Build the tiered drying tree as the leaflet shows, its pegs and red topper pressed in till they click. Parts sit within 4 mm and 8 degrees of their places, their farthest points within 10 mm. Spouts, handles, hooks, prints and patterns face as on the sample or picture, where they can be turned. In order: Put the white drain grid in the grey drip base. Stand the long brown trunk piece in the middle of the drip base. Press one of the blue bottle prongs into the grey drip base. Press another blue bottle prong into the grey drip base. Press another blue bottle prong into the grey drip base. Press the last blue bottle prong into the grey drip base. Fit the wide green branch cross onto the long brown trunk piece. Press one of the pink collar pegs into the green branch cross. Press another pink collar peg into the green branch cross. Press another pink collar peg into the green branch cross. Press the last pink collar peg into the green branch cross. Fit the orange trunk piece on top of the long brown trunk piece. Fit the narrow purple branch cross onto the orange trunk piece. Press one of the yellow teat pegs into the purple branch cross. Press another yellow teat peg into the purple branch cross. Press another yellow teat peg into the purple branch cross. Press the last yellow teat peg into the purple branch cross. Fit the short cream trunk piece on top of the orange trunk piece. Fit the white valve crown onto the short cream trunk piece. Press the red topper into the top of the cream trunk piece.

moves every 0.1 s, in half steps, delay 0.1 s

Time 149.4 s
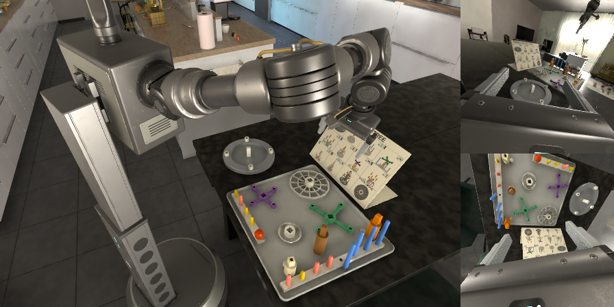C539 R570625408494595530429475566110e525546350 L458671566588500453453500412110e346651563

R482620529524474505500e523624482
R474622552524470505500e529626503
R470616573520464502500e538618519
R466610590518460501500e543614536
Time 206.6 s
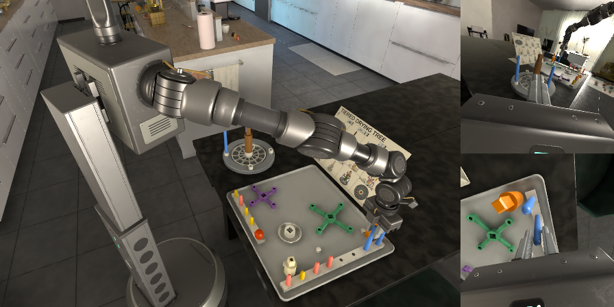C539 R611708392500600500533500405012e553609399 L458689567588500453453500412000e353653564

hold
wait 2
R500476500
R497450503
R493426514
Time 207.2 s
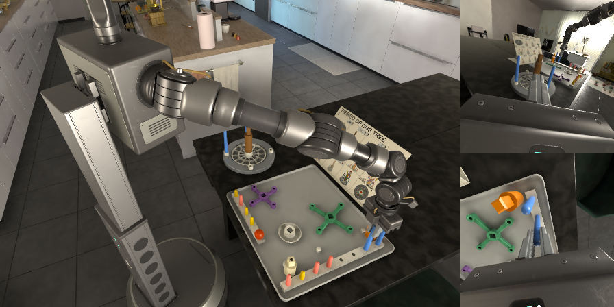C539 R611706392500600500533500405012e553604396 L458689567588500453453500412000e353653564

R485418526
R474418548
R464426569
R456442592
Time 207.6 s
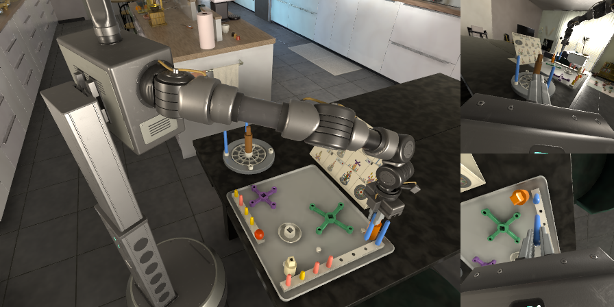C539 R608693396501600500533500405012e554593388 L458689566588499453453500412000e353653564

R450454603
R445468612
R445476612e511482526
R443486613e512484538
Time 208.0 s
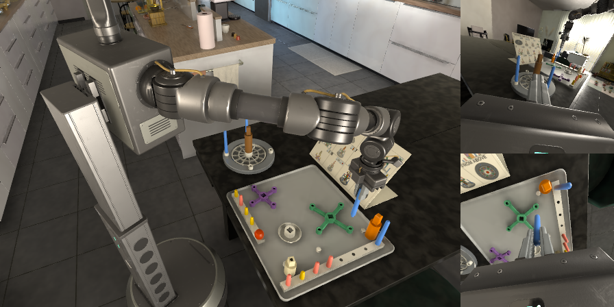C539 R599683415500600500533500405012e554586385 L458689567588499453453500412000e353653564

R444490614e514492550
R442496615
R444500614
R443504613
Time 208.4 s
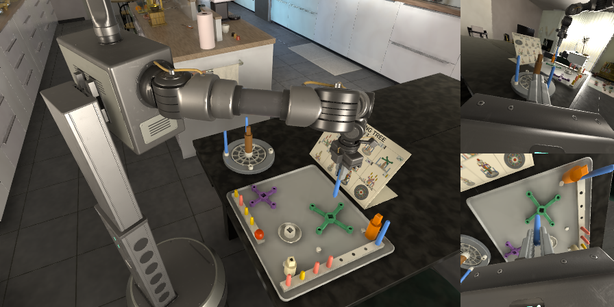C539 R587681439500600500533500405012e556585396 L458689567588500453453500412000e353653564

R443506613
R441508613
R442508615
R444508616e499510596
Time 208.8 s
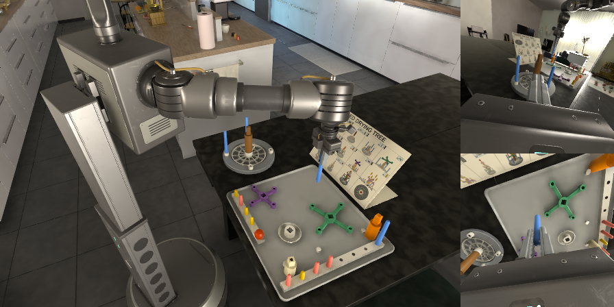C539 R577682460500600500532500405012e558587411 L458689567588500453453500412000e353653564

R444510614e494508600 Le497502499
R444508614
R442506615
R443510613
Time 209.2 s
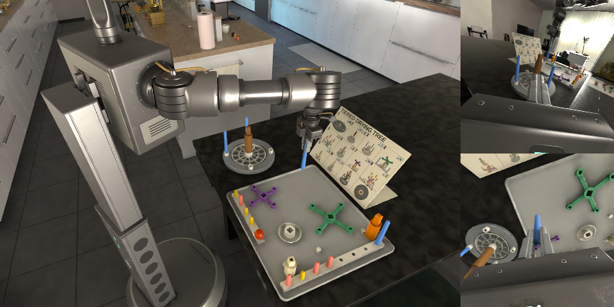C539 R568684479500600500532500405012e557588426 L458689567588500453453500412000e353654564

R443510613
R444508614
R444508614
R444510614
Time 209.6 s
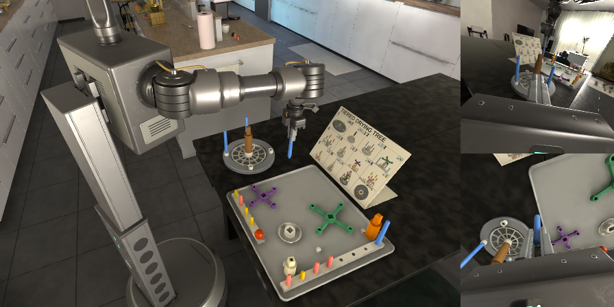C539 R556686503500600500533500405012e549592451 L458689567588500453453500412000e353654564

R443514613
R445522607
R451532596
R465540571
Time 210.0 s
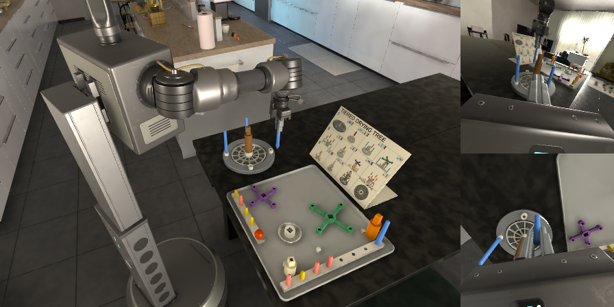C539 R545689524500600500533500405012e535597472 L458689567588500453453500412000e353654564

R481540543
R494530516
R499512503
hold
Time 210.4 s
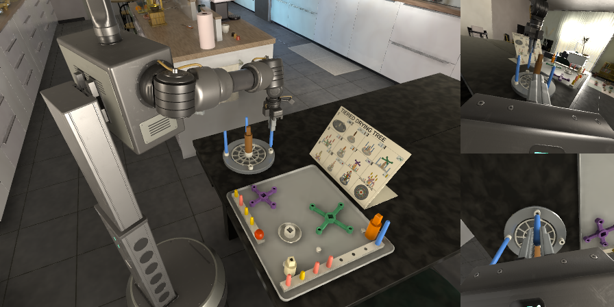C539 R542696532500600500533500405012e528601479 L458689567588499453453500412000e353654564

hold
R500500500
R500506500
R500514500
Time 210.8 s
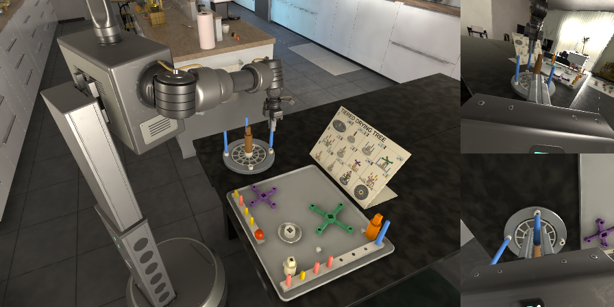C539 R542696532500600500533500405012e528601478 L458689567588500453453500412000e353654564

R500520500
R500524500
R500524500
R500522500500498500500
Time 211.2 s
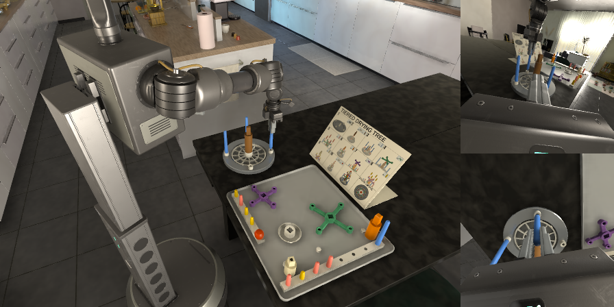C539 R542699532500600500533500405012e527603479 L458689567588500453453500412000e353654564

R500524500
R500528500
R500530500
R500534500
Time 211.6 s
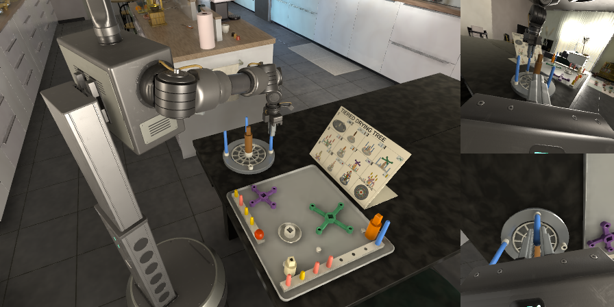C539 R542703532500600500533500406012e523606481 L458689566588499453453501412000e353653564

R500538500
R502540499501500502500
R502532499
R502520499
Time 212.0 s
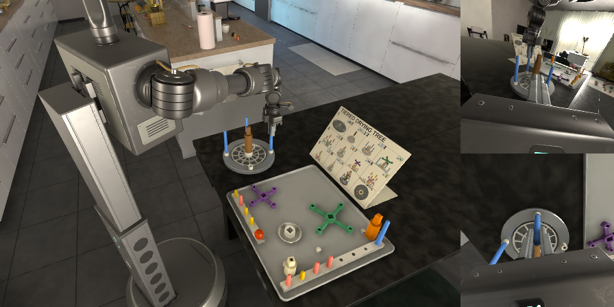C539 R542703532500600500533500406012e522607482 L457688566588499453453501412000e353653564

R500508500
R500496500
R500492500
R500490500
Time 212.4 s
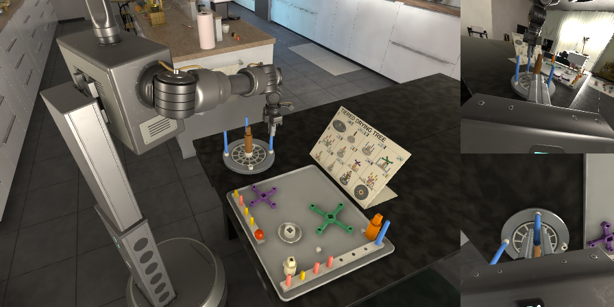C539 R542703532500600500533500406012e525606480 L458689567588500453453500412000e353654564

hold
hold
hold
R500494500
R500498500500500500526
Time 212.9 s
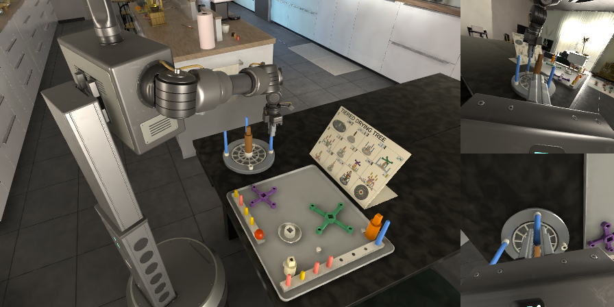C539 R542703532500600500533500406012e525606480 L458689567588500453453500412000e353654564

hold
hold
hold
hold
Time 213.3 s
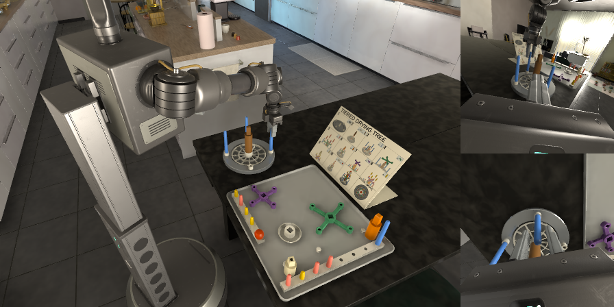C539 R542702532500600500533500406038e525606480 L458689567588499453453500412000e353653564

hold
hold
hold
hold
hold
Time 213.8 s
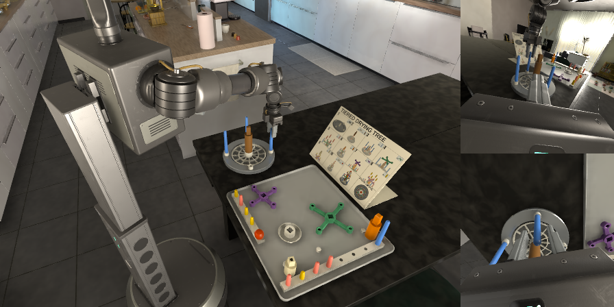C539 R542702532500600500533500406038e525606480 L458689567588500453453500412000e353654564

R499500498
hold
R499500498
hold
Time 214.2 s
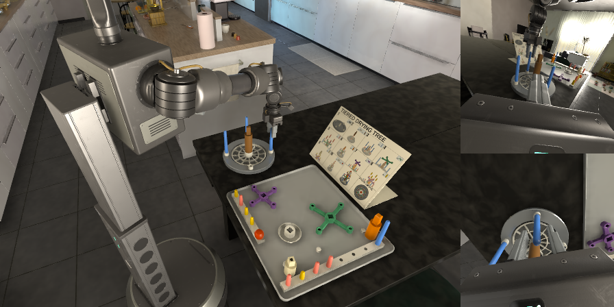C539 R542702532500600500533500406038e525606480 L458689567588500453453500412000e353654564

hold
R500478500
R499450498
R503414497
R505394491500502500500e544422475
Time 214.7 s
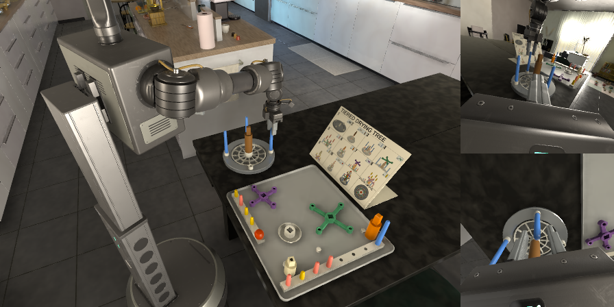C539 R542697532500600500533500406038e527603479 L458689567588499453453500412000e353654564

R512380486500504500500e543400473
R518380480500506500500e540392472
R526390468500506500500e537402459
R535400459499508498500e538410452
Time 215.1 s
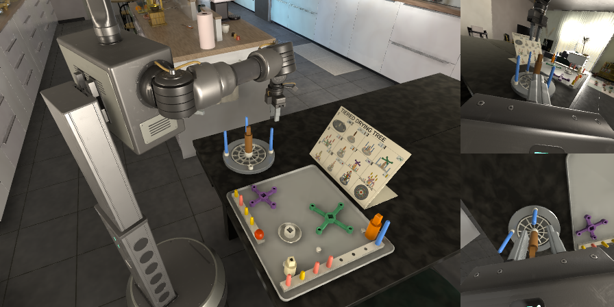C539 R545672528501600501530501405038e537581471 L458689567588499453453500412000e353653564

R546416444499510498500e537426443
R557430433501514497500e540440434
R564452424501516497500
R569474417500516496500
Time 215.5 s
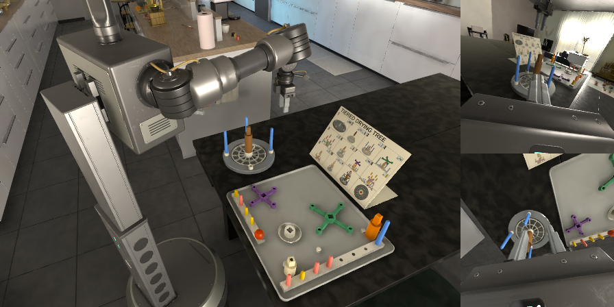C539 R553659519502600501524501403038e543571463 L458689567588499453453500412000e353653564

R576496412500518496500
R581510408500520494500
R579522404500520494500
R578528402500520494500
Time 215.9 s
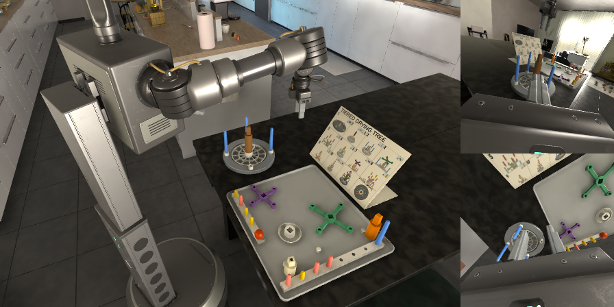C539 R567659502506600501512500401038e551569447 L458689567588499453453500412000e353653564

R576532401500518494500
R576530401500520494500e520512422
R571530399500520494500e516510424
R568530398500520494500e513516427
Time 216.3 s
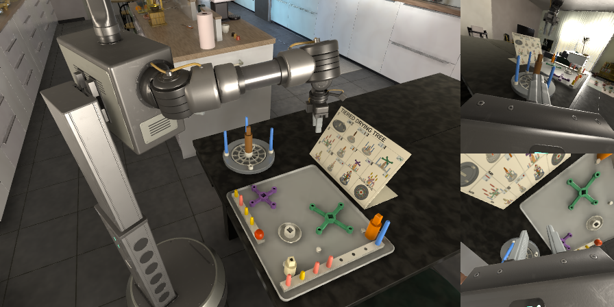C539 R582665483510600500499500400038e555572432 L458689567588500453453500412000e353653564

R565530397500518494500e512524424
R564530393500520494500
R563530391500520494500
R559530391500520494500
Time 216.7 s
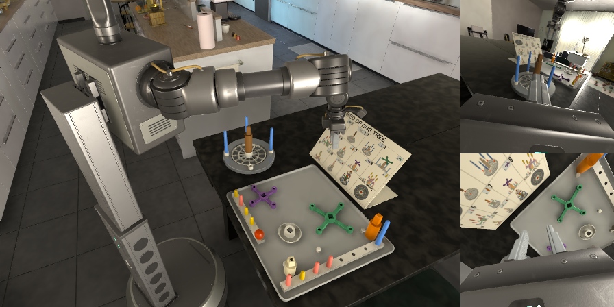C539 R594670464513599498486500401038e558576418 L458689567588500453453500412000e353653564

R558530389500520494500
R553530389498520494500
R551530388497520493500
R550530386497518493500
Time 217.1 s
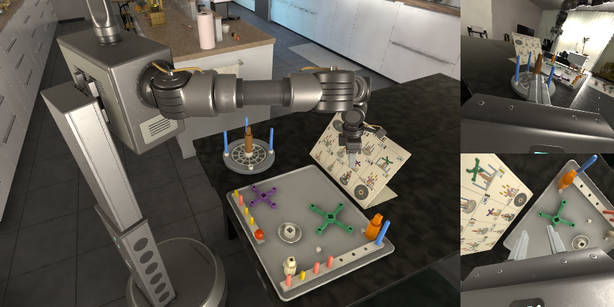C539 R605676443516599496474500404038e558580406 L458689567588500453453500412000e353653564

R548530382497518493500
R547530385498518494500e491516458
R545530384498520494500e492516464
R546530386498520494500
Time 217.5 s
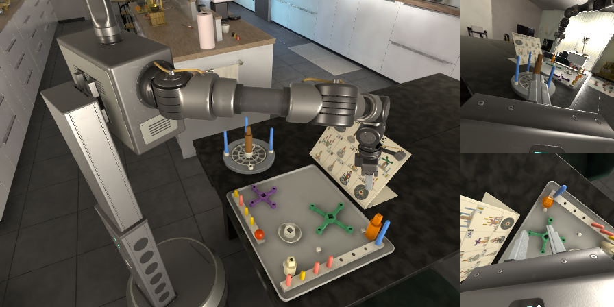C539 R615683418520598491461500408038e556585395 L458689566588500453453500412000e353654564

R544530388498520494500
R542534398498518494500
R530534422498512494500
R519534451498508496500
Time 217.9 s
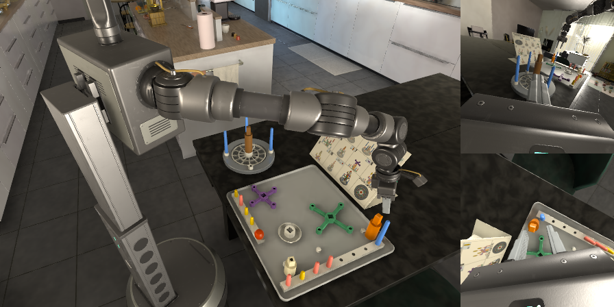C539 R622689399522597487450500413038e555591393 L458689567588500453453500412000e353654564

R509522479
hold
hold
hold
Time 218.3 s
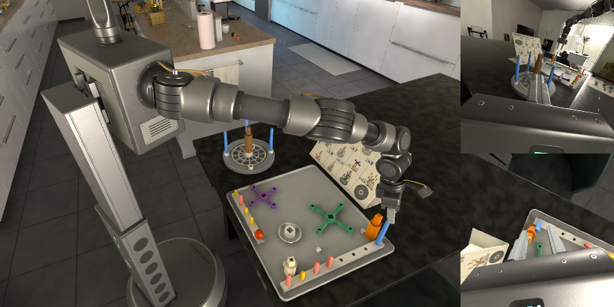C539 R623692396522597487449500414038e555594394 L458689567588500453453500412000e353654564

hold
R500522500
R501544502
R499564503
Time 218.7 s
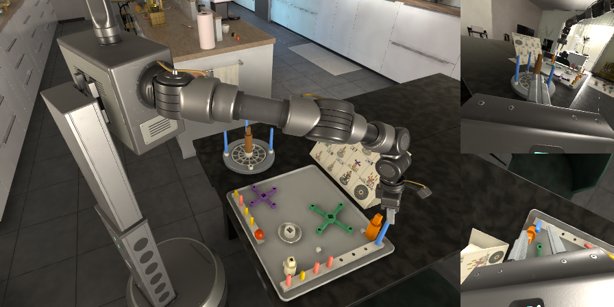C539 R623695396522597487449500414038e555597395 L458689566588500453453500412000e353654564

R501566502
R500558500
R500542500
R498522501
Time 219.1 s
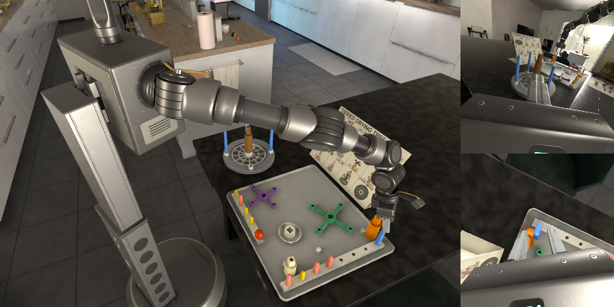C539 R623705397522597487449500414038e554605401 L458689567588500453453500412000e353654564

hold
hold
R499498498500500500462
hold
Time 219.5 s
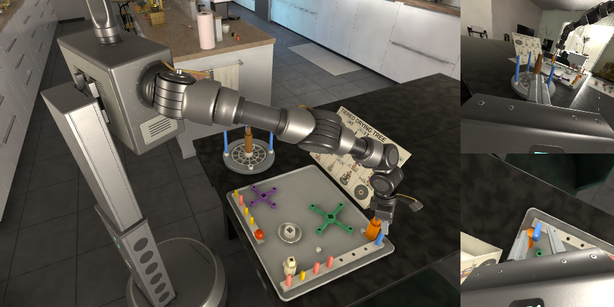C539 R623707397522597487449500414038e554608402 L458689567588500453453500412000e353654564

hold
hold
hold
R500500500
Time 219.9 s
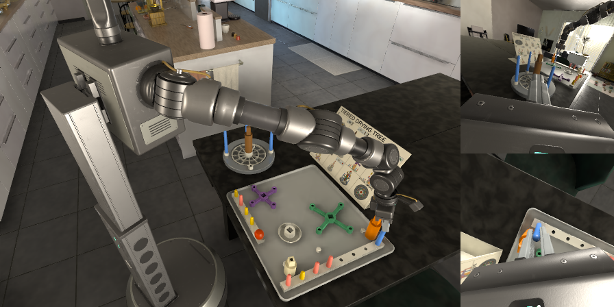C539 R623707396522597487449500414012e554608402 L458689567588500453453500412000e353654564

hold
hold
R500476500
R494452502
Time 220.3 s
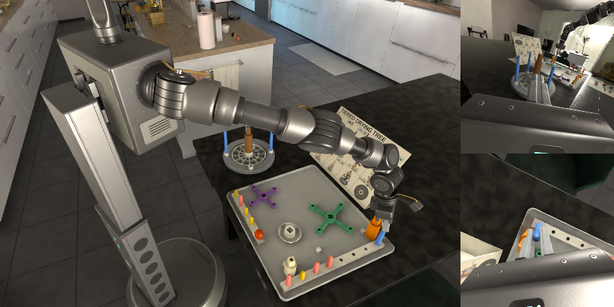C539 R623707396522597487449500414012e554608402 L458689567588500453453500412000e353654564

R474432506
R444430512500500500500
R413440521e487420401
R392454528
